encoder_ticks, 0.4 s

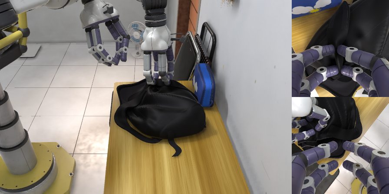R joints 114 -9 -92 89 -92 100 33, 608 163 184, 45 -21 -87, -45 -89 -1, 12, tips 30 -19 235, 29 19 234, -29 18 234, -29 -19 235. L joints 110 36 -106 94 -78 71 -31, 794 208 91, 18 -17 -97, 5 -98 18, 2, tips 29 2 228, 29 -25 229, -29 -15 222, -29 13 223. Torso joints 449. Camera 1091 -690 741, -30 73 -61, 93 38 0
3342,1941,997,3065,996,3191,2423,12,30,-19,235,29,19,234,-29,18,234,-29,-19,235,3300,2461,843,3117,1164,2855,1701,2,29,2,228,29,-25,229,-29,-15,222,-29,13,223,449

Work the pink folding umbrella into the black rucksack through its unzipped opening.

3342,1941,997,3065,996,3191,2423,44,30,-35,235,29,35,234,-29,35,234,-29,-36,235,3300,2461,843,3116,1165,2856,1700,69,29,46,234,29,-43,235,-29,-46,236,-29,45,235,449
